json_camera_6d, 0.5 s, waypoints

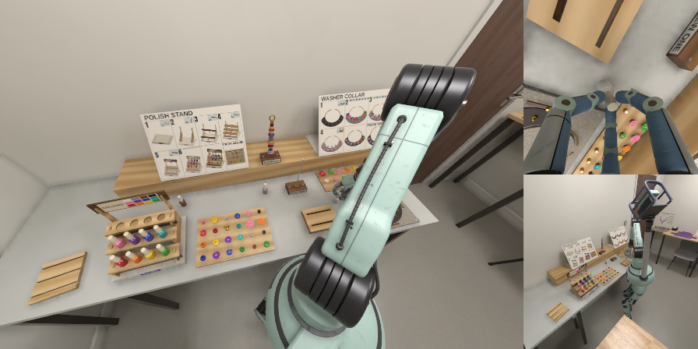R 374 94 835, -16 50 85, -22 -86 47, 18, tips 0 -18 146, 14 8 146, -14 8 146. Base. Head -43 49. Camera 1557, 0 -66 -75
{"arm": {"position": [0.374, 0.094, 0.835], "rotation": [-0.961, 0.113, -0.251, -0.222, -0.856, 0.466], "gripper": 0.018, "thumb": [0.000, -0.018, 0.146], "index": [0.014, 0.008, 0.146], "middle": [-0.014, 0.008, 0.146]}, "base": [0.000, 0.000, 0.000], "head": [-0.751, 0.851]}

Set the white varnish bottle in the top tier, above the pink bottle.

{"arm": {"position": [0.374, 0.094, 0.835], "rotation": [-0.962, 0.111, -0.251, -0.221, -0.856, 0.468], "gripper": 0.000, "thumb": [0.000, -0.009, 0.143], "index": [0.003, 0.002, 0.141], "middle": [-0.003, 0.002, 0.141]}, "base": [0.000, 0.000, 0.000], "head": [-0.749, 0.851]}
